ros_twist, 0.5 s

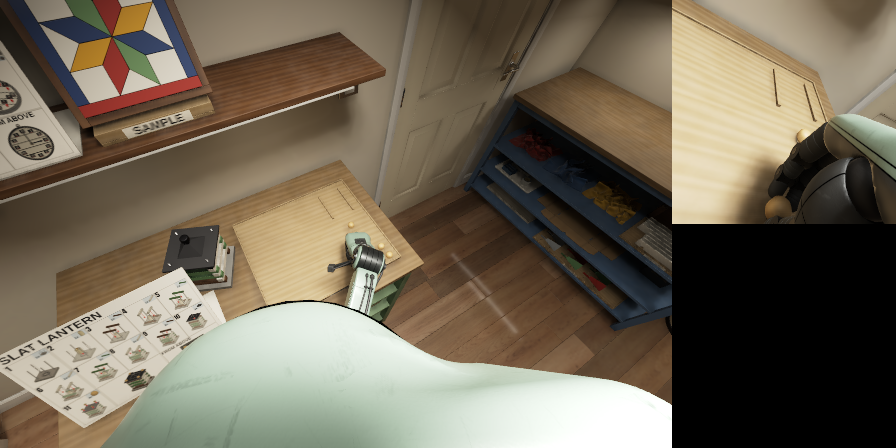R 498 -223 49, 1 0 -100, 96 -27 1, 16, tips 20 40 149, 31 76 150, 8 74 150, -13 48 74. Base. Camera 97 -23 936, 52 -18 -83, -33 -95 0

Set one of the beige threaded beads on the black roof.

twist: {linear: {x: 0.070, y: 0.161, z: 0.108}, angular: {x: -0.01, y: 0.00, z: 0.52}}
gripper: {position: 0.001}
thumb: {thumb_x: 0.002, thumb_y: 0.003, thumb_z: -0.002}
index: {index_x: 0.000, index_y: 0.000, index_z: 0.000}
middle: {middle_x: 0.000, middle_y: -0.002, middle_z: 0.000}
ring: {ring_x: 0.000, ring_y: 0.004, ring_z: -0.009}
cmd_vel: {linear: {x: 0.000, y: 0.000}, angular: {z: 0.000}}
